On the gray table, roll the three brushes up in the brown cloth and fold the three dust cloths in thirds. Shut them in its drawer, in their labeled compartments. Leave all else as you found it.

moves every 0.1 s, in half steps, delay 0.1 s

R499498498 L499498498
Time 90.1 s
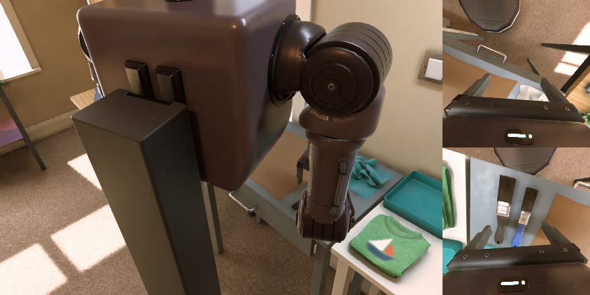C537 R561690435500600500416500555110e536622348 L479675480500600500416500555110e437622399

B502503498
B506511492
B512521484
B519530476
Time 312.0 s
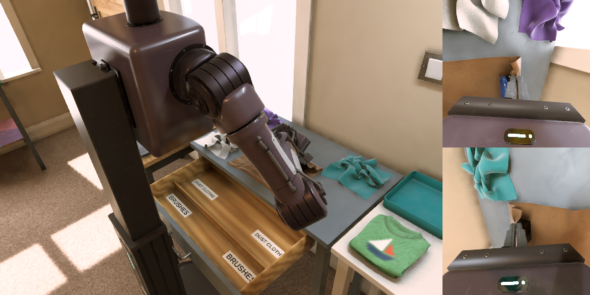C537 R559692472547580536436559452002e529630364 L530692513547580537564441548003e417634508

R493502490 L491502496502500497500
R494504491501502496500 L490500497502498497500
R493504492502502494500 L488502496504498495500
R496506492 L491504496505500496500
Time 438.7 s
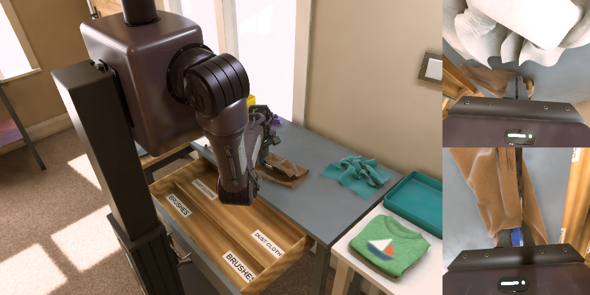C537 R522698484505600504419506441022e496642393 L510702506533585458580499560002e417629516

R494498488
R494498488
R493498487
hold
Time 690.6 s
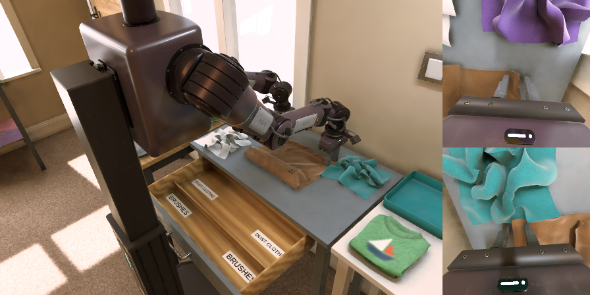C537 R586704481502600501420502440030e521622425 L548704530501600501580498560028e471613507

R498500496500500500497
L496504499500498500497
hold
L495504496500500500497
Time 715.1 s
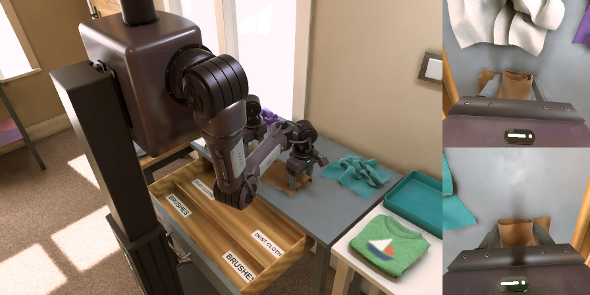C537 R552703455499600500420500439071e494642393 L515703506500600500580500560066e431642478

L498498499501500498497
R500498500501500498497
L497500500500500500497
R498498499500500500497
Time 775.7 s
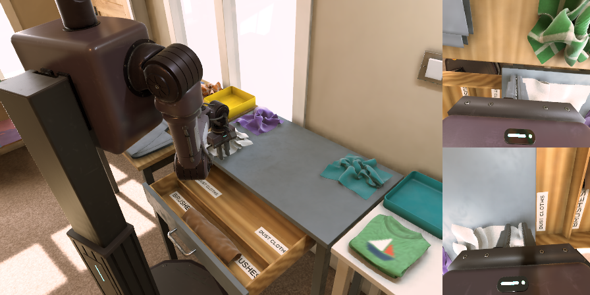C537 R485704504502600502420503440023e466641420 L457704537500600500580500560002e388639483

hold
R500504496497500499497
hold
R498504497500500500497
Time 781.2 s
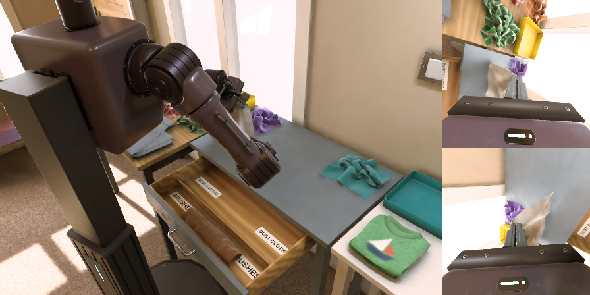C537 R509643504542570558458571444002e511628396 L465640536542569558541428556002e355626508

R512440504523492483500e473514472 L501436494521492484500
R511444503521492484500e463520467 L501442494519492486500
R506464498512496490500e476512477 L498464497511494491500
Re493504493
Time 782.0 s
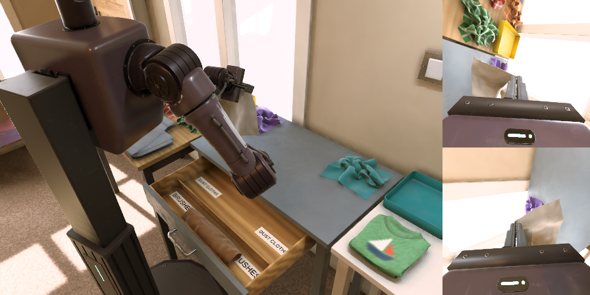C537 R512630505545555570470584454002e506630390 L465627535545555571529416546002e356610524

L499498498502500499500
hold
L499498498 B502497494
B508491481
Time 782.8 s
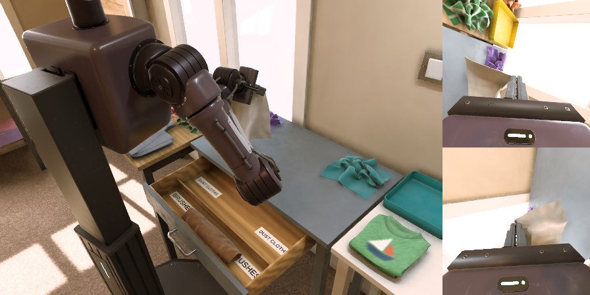C537 R527630496552555565466584457002e511631382 L484627530552554566533416543002e375609530

B524467435
B522470441
B518476452
B513483465
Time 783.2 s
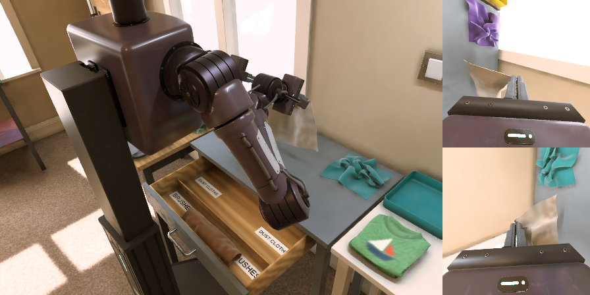C537 R559630472563555555458584465002e520630363 L523627514563554555541416536002e415609536

B507491482
hold
hold
hold
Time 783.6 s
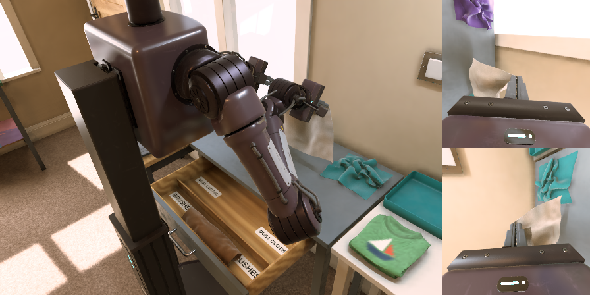C537 R569630462567555550456584468002e523630357 L535627506567554551543416533002e428609536

hold
hold
hold
hold
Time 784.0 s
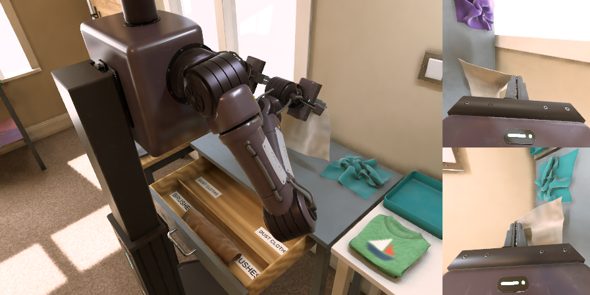C537 R568630463567555550456584467002e522630357 L534627507567554551543416533002e428609536

hold
hold
hold
hold
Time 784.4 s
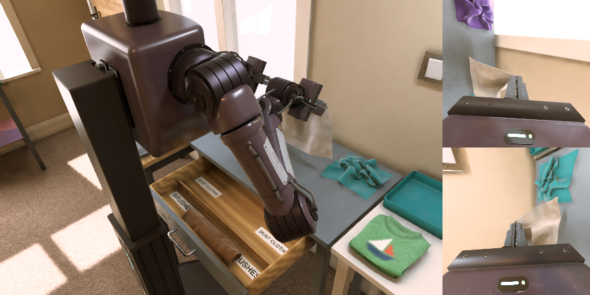C537 R568630463567555550456584467002e522630357 L534627507567554551543416533002e428609536

hold
hold
hold
hold
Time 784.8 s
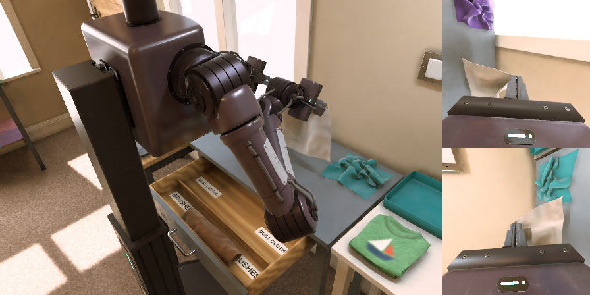C537 R568630463567555550456584467002e522630357 L534627507567554551543416533002e428609536

hold
hold
hold
hold
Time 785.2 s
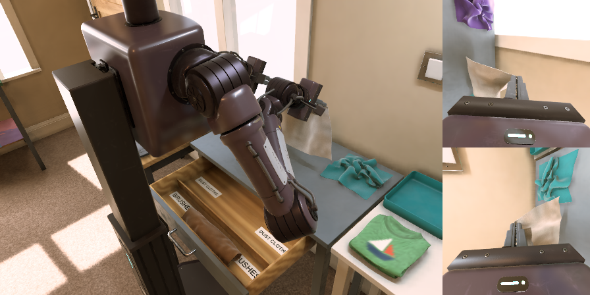C537 R568630463567555550456584467002e522630357 L534627507567554551543416533002e428609536

hold
hold
hold
hold
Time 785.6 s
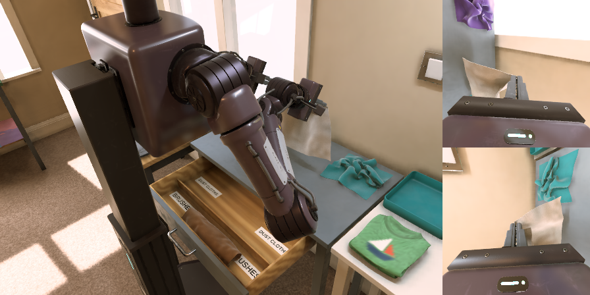C537 R568630463567555550456584467002e522630357 L534627507567554551543416533002e428609536

hold
hold
hold
hold
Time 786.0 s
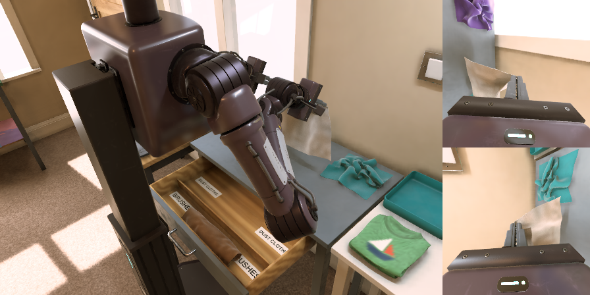C537 R568630463567555550456584467002e522630357 L534627507567554551543416533002e428609536

R507506518 L504504521
R515512537499500502500 L511508541499500502500
R519514545 L513510552498500503500
R517514543499500502500 L513510552
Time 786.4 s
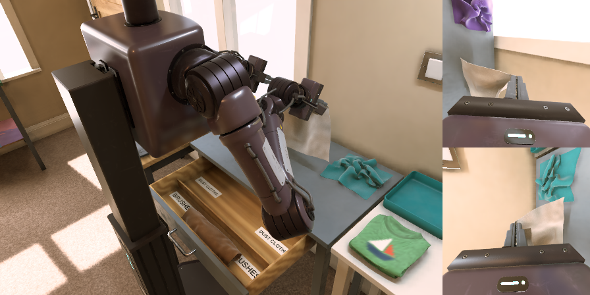C537 R570632468567556550455583467002e521633363 L536628513566555550544417534002e424613533

R517514541499498502500 L513508552499500502500
R518512539499498502500 L512508550
R518514539499500502500 L512510547499500502500
R519514542499500502500 L512506550
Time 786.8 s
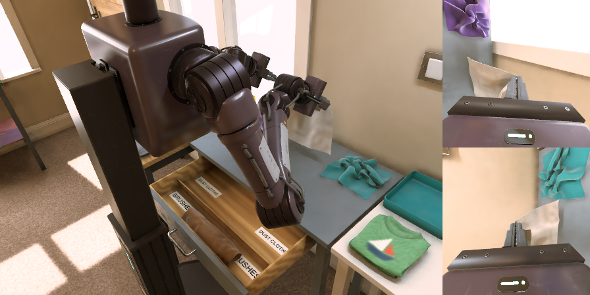C537 R574635476566557549454582466002e519636371 L539631523566557549545418535002e421617530

R519516542 L512510550499500502500
R517514538499500502500e486508548 L512508547499500502500
R509506522e489506532 L505506526499500502500
Re496502512 L500500507
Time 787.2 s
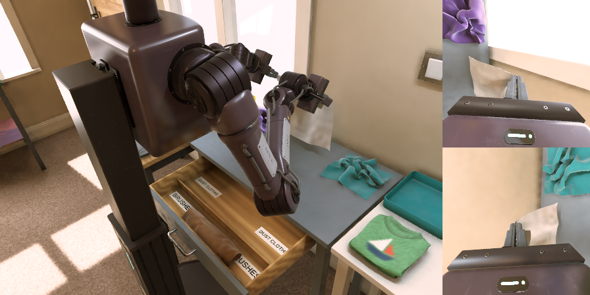C537 R579639486565559549453581464002e518638381 L542633535565558549546419536002e421620527

hold
hold
R500500497
hold
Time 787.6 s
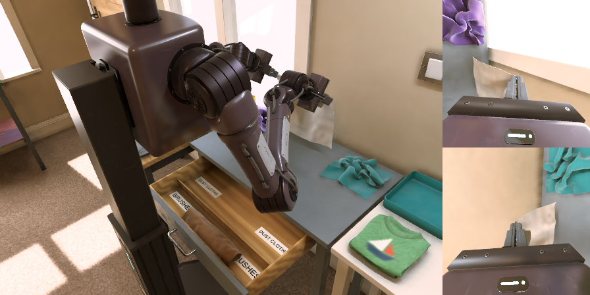C537 R579639486565559549453581464002e517638382 L542633536565559549547419536002e421620527

L501498498
hold
hold
hold
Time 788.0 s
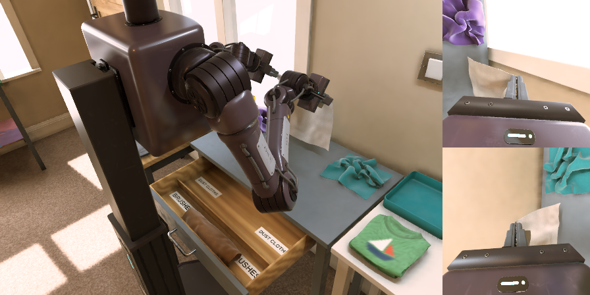C537 R579639487565559549453581464002e517638382 L542633536565559549547419536002e421620527

hold
hold
hold
hold
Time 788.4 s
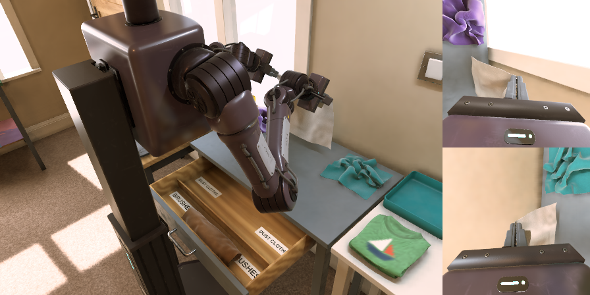C537 R579639487565559549453581464002e517638382 L542633536565559549547419536002e421620527

hold
hold
hold
hold
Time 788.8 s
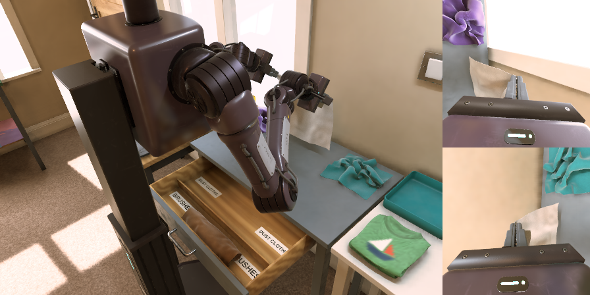C537 R579639487565559549453581464002e517638382 L542633536565559549547419536002e421620527

hold
hold
hold
hold
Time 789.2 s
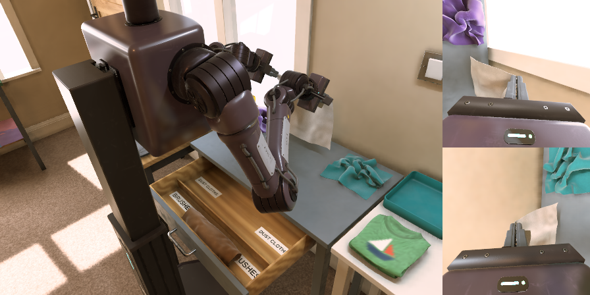C537 R579639487565559549453581464002e517638382 L542633536565559549547419536002e421620527

hold
R497502498 L498500499
R497520498498500503500 L500514497498500503500
R498542499497500508500 L500530497495500506500
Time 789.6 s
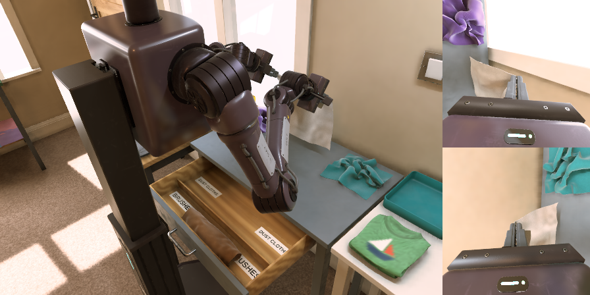C537 R579640487565559548453581464002e517638382 L542634536564559549547419536002e421620527

R498550499497500508500 L500536497497500508500
R495550496495500506500 L495538496497500508500
R486548489495500506500 L482542487494500508500
R476546479494500508500 L471548475494500508500
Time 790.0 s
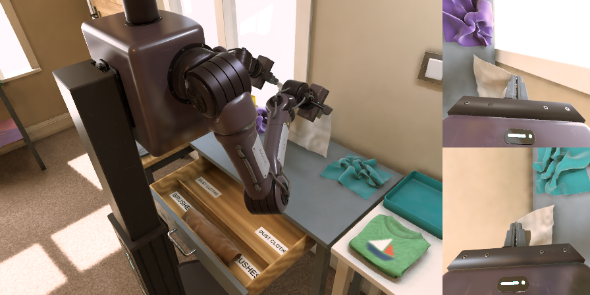C537 R579651486561564546449577461002e513639382 L542642535561564546551423539002e422622525

R469540474492500511500 L465548471493500510500
R467536475490500513500 L462544471490500513500
R468536476489500514500 L462544471489500514500
R471538475489500514500 L466544472489500514500
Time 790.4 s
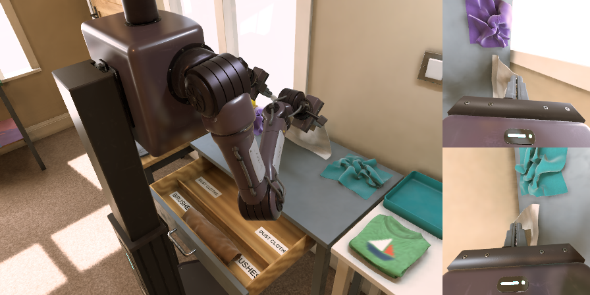C537 R572660481555572542443569457002e509640379 L534653529555572542557431543002e418625521

R471538475489500514500 L466544472489500514500
R468538476488500516500 L463544472489500517500
R468536476488500516500 L462544471488500516500
R467536475489500514500 L462544471489500514500
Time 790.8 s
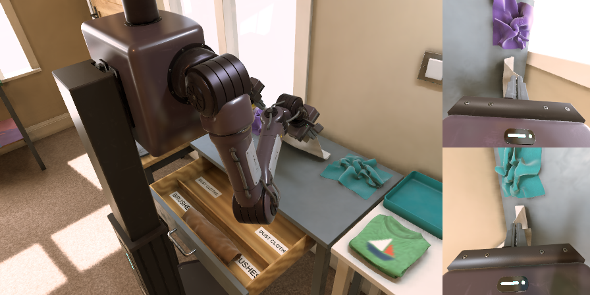C537 R566669477546581535435558451002e505641377 L527663524547581535565442549002e415632511

R468536476489500514500 L463542472489500514500
R470534477488500516500 L465542473489500517500
R471536475488500516500 L466544472488498516500
R471536475488500516500 L466542472489498514500
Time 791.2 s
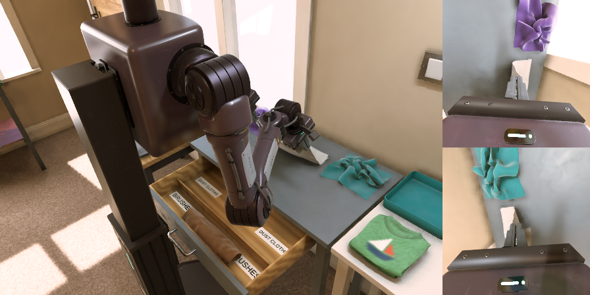C537 R558678471535590527429544446002e500641376 L518674517535590527571456554002e414638497

R468536476488500516500 L463542472488500516500
R468536476489500514500 L462542474489500517500
R470534477489500514500 L463542472489500517500
R470534477488500516500 L466542472489500514500
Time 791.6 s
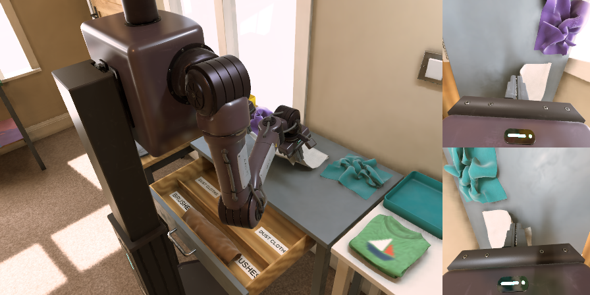C537 R553685466526594520425533443002e497642377 L511682512526595520575467557002e414640488

R473532479489500514500 L468538473490500513500
R475530481492500511500 L470534477490500513500
R475528481492500511500 L471532478492500511500
R476528479492500511500 L471534478492500511500
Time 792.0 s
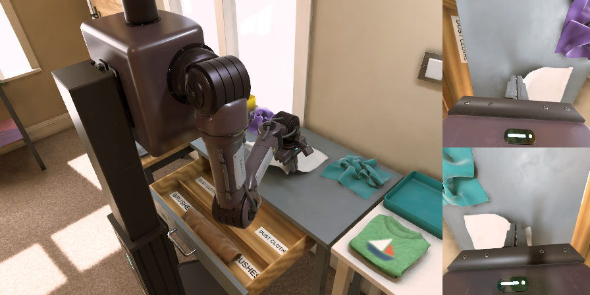C537 R547693462516598512422520441002e494642378 L504690507516598512578480559002e414641480

R476528482492500511500 L471534478492500511500
R476528482492500511500 L471534478492500511500
R475528481490500513500 L471534478492500511500
R475528481490500513500 L473532479490500513500
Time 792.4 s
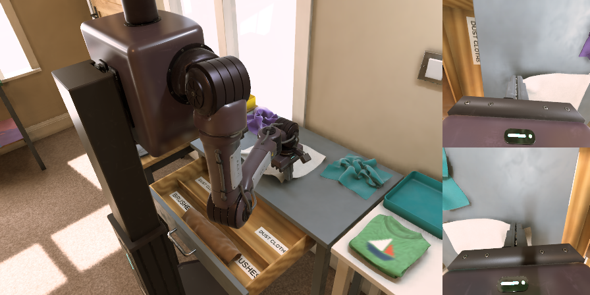C537 R541700458506600505421508440002e490642379 L497699502507600505580492560002e413642475

R484516488494500508500 L482520487
L493506492498500503500
hold
hold
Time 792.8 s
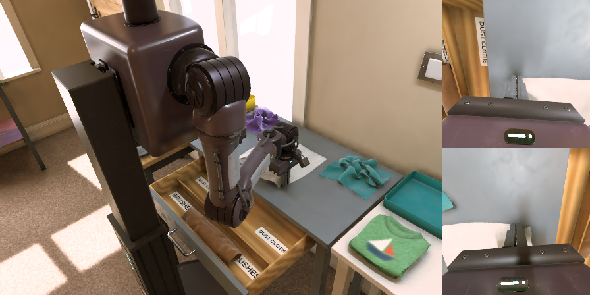C537 R539702456502600502420503440002e489642380 L495702500503600502580497560002e414642473

hold
R498498499500500500518
hold
hold
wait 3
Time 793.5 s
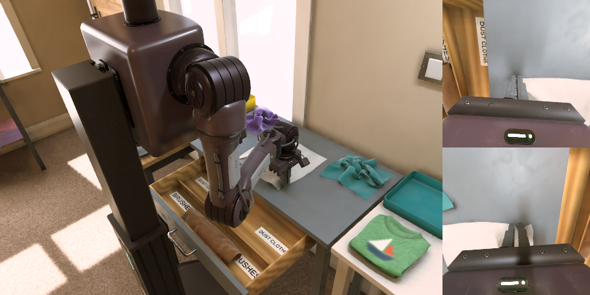C537 R539702456502600502420503440020e489642380 L495702500503600502580497560002e414642472

hold
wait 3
R490500493501500498516
R479500484
R476502479 L498498499
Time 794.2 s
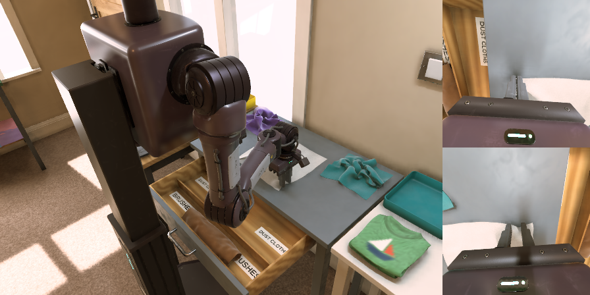C537 R538702455503600502420504440020e488642377 L495702500503600502580497560002e414642472

R477498480
R482490484
R488480489
R492474491
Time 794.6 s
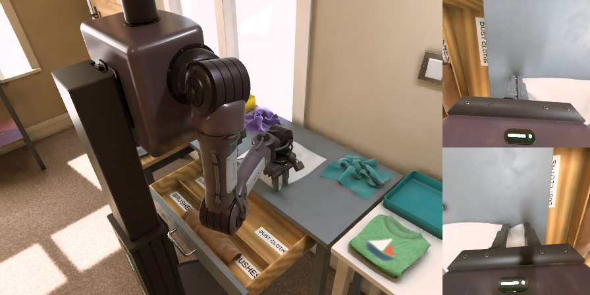C537 R534701452503600503420504440036e487641373 L495702500503600502580497560002e414642472

R493474490
hold
R497496498
hold
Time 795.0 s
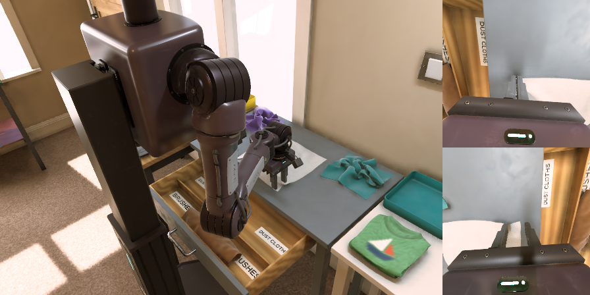C537 R532697450503600503420504440036e487641371 L495702500503600502580497560002e414642472

R498498499
R498500499
R500510500
R502520501499500502500
R502524501
